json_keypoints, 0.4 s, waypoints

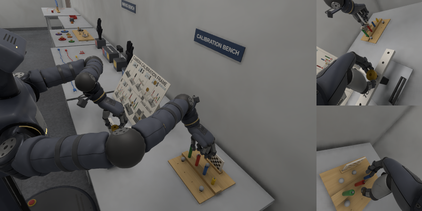R 650 -361 107, 0 1 -100, 50 -86 0, 40, tips 15 20 124, 24 75 126, 6 75 126, -10 40 66, -22 39 60. L 382 -112 135, 0 0 -100, -86 51 0, 23, tips 14 -26 124, 24 -65 126, 6 -63 125, -10 -43 56, -22 -42 51. Base. Camera 191 -737 683, 44 70 -55, 87 -49 8
{"right": {"points": [650.1, -361.3, 227.1, 635.0, -334.7, 107.2, 665.2, -386.6, 106.9], "thumb": [15.5, 19.5, 124.4], "index": [23.8, 74.7, 125.9], "middle": [6.2, 74.5, 125.6], "ring": [-10.0, 40.2, 65.9], "little": [-21.7, 39.1, 59.5]}, "left": {"points": [381.6, -112.2, 254.6, 363.4, -101.3, 134.5, 400.6, -123.3, 134.6], "thumb": [14.4, -25.8, 123.9], "index": [23.8, -64.5, 125.6], "middle": [5.9, -63.4, 124.7], "ring": [-10.3, -43.0, 56.1], "little": [-22.0, -42.0, 51.1]}, "base": [0.0, 0.0, 0.000]}

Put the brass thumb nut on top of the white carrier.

{"right": {"points": [650.1, -360.3, 227.2, 635.3, -334.4, 107.2, 664.8, -386.3, 107.2], "thumb": [15.5, 18.9, 124.4], "index": [23.7, 74.8, 125.9], "middle": [6.1, 74.7, 125.6], "ring": [-10.1, 39.2, 65.0], "little": [-21.5, 39.2, 59.6]}, "left": {"points": [382.9, -105.9, 249.3, 370.8, -103.0, 129.1, 395.7, -117.8, 129.7], "thumb": [15.5, -40.2, 120.0], "index": [22.3, -55.7, 122.3], "middle": [5.7, -57.5, 122.6], "ring": [-10.4, -43.3, 56.0], "little": [-21.6, -41.9, 51.0]}, "base": [-0.1, 0.0, 0.000]}
